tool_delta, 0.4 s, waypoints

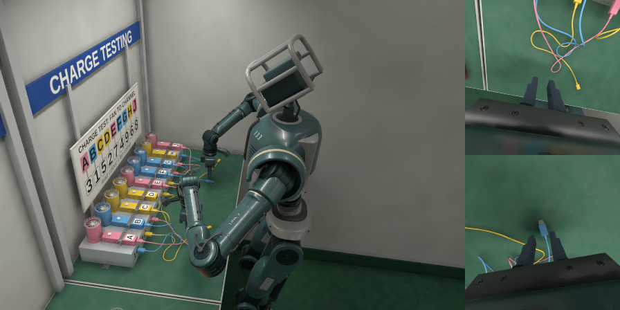R -50 1013 1426, 1 100 1, 6 1 -100, 28. L -101 931 952, 0 100 0, 11 0 99, 20. Base. Camera 1068, 3 53 85, 100 -6 0

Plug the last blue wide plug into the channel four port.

R502501534500466492500 L500500500 B500500500
